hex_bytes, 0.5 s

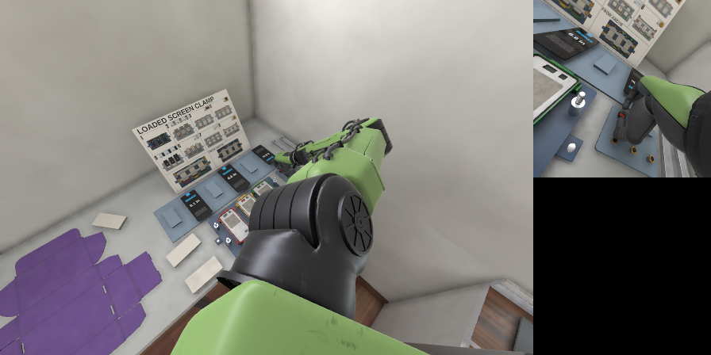R 66 727 593, -3 100 4, -68 -5 73, 9, tips 17 30 107, 18 64 108, 6 44 74, -10 40 66. Base. Head -68 53. Camera 737, 0 79 61, 100 0 0

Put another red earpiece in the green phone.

800800800800800800FCE7FF8447FC8097A1802800800800800800800800800800800800
